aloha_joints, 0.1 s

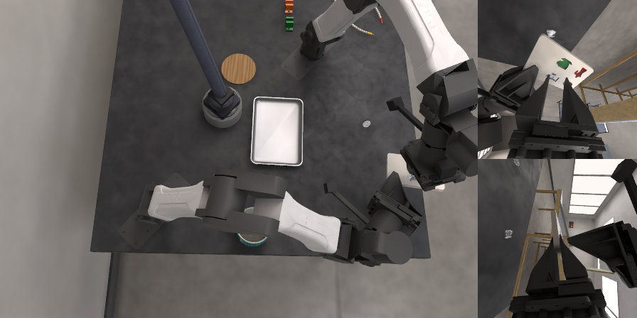R joints 29 38 99 -31 30 63, 422 94 117, 0 99 -14, -23 14 96, 8. L joints 26 19 78 59 95 -9, 442 134 148, 40 -11 -91, 54 83 14, 28. Camera 317 -287 927, -20 22 -95, 74 67 0
[0.460, 0.328, 1.354, 1.036, 1.650, -0.165, 0.37, 0.511, 0.670, 1.732, -0.550, 0.527, 1.097, 0.11]

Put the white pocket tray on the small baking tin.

[0.452, 0.273, 1.441, 0.966, 1.679, -0.040, 0.37, 0.511, 0.670, 1.732, -0.550, 0.527, 1.097, 0.04]
